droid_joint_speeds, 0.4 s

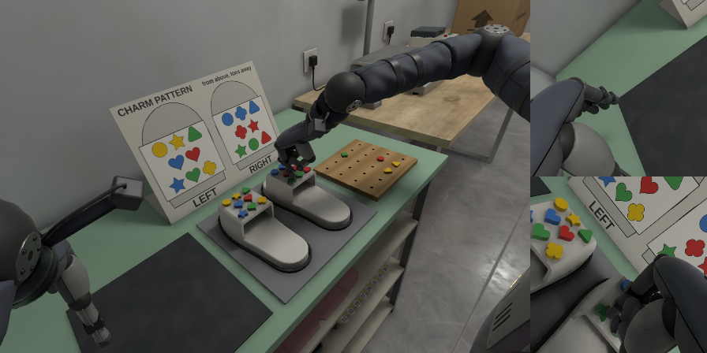R joints 106 40 -101 110 71 -62 56, 552 -91 99, 0 0 -100, 93 36 0, 0, tips 21 44 80, 17 47 124, 6 44 74, -10 40 67, -23 38 60. L joints 95 80 -72 119 79 -82 40, 483 357 173, 0 0 -100, -100 -2 0, 96, tips 15 12 123, 21 -103 125, 4 -106 126, -13 -107 121, -28 -104 102. Torso joints 596. Camera 158 303 491, 64 -50 -58, -67 -74 -10

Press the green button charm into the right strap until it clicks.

[-0.09, 0.13, -0.03, 0.02, -0.07, 0.07, -0.08, 1.00, 0.000, 0.000, 0.000, 0.000, 0.000, 0.000, 0.000, 0.000, 0.000, 0.000, 0.000, 0.000, 0.000, 0.000, 0.000, -0.01, -0.01, -0.01, -0.02, -0.01, 0.01, -0.01, 0.00, 0.000, 0.000, 0.000, 0.000, 0.000, 0.000, 0.000, 0.000, 0.000, 0.000, 0.000, 0.000, 0.000, 0.000, 0.000, 0.001]
